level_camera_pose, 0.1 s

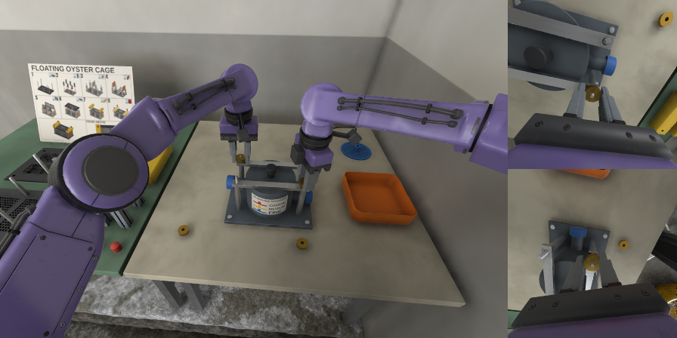R 131 413 404, 0 100 0, 27 0 -96, 27. L -37 413 502, 0 100 0, -100 0 3, 27. Base. Camera 556, 0 68 74, 100 0 0
R533603351500600500527500404027 L491603375500600500400500503027 B500500500

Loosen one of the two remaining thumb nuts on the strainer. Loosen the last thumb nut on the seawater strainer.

R533603351500600500583500444000 L491603376500600500422500438000
